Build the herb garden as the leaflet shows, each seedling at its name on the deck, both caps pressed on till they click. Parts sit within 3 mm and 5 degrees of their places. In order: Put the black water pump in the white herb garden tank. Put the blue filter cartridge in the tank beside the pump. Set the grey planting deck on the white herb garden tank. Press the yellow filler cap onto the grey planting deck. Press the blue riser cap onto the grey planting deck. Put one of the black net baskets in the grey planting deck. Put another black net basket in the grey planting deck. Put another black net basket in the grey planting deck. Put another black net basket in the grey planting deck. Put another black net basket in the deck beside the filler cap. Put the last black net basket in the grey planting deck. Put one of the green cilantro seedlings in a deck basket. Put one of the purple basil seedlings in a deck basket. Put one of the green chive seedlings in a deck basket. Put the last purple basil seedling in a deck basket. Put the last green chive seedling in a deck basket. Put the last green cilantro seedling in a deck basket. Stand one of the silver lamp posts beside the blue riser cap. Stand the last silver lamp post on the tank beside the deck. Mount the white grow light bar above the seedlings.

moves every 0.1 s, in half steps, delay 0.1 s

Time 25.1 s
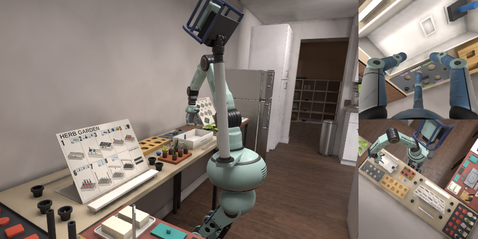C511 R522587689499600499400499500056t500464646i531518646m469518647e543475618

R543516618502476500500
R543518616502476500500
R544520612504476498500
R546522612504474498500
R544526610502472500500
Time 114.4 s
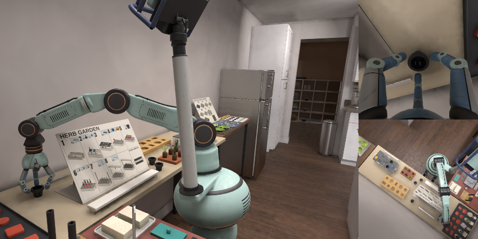C511 R352612473500600500400500490056t500465646i531518647m468518646e433522488

Rt500505500i496498500m504498500
Rt500505500i497498500
Rt500505500i496497500m504498500
Rt500505500
Rt500502499
Rt500505498i493496497m507496498
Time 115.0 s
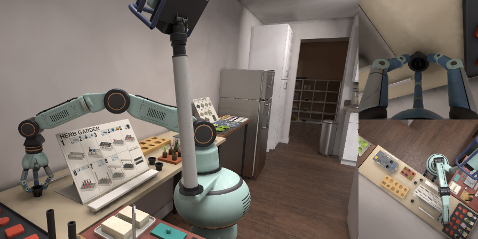C511 R352612473500600500400500490044t500472647i526515647m473516646e433522488

Rt500509497i488493495m512493496
R500500500t500509497i488493495
R500492500m512493495
R500480500
R500450504
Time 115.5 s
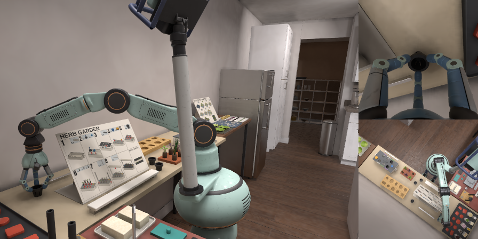C511 R352611473500600500400500490042t500472646i525514646m474515646e433522488

R499420512m511494496
R496396528500498500500
R494386546
R497388564500498500500
R500396578
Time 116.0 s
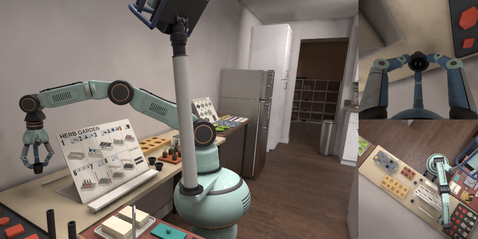C511 R351586480499600500401499489042t500472646i525514646m474515646e436514491

R505408591500498498500
R510418601
R518430606502498498500
R528440608502498500500
R537450613500498500500
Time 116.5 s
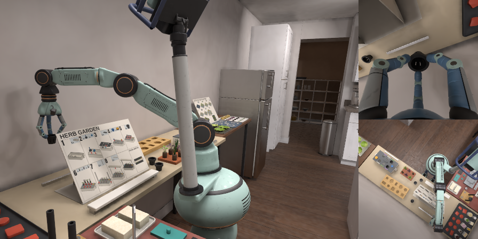C511 R354563507500600500401500487042t500472646i525514646m474515646e440507503

R545460614
R555468615502498500500
R564474611502498500500
R574480608
R578488606500498498500i488495496m510493496
